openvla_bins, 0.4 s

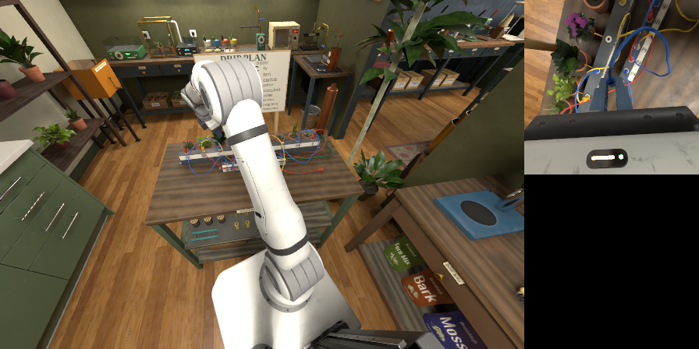R -205 -192 818, 15 39 91, 59 70 -40, 11. Base. Head -26 49. Camera 719, 0 -66 -75

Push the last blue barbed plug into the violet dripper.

161 121 179 147 149 78 1 128 128 128 128 128
